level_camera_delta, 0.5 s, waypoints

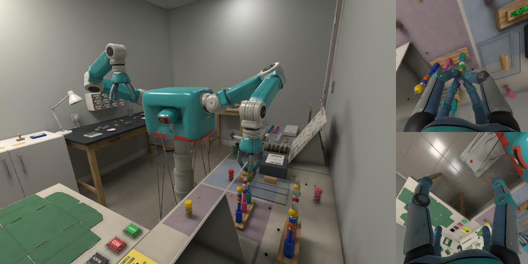R -365 98 917, 0 100 0, 85 0 -53, 126, tips 0 -73 123, 72 0 123, 0 72 123, -72 0 123. L 174 337 612, -1 100 0, 14 1 99, 7, tips 0 10 123, 11 0 123, 0 -10 123, -9 0 123. Base. Camera 496, -1 29 96, 100 5 0

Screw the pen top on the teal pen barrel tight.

R500500500 L501500500500500500515t500507500i507500500m500491500r492500500
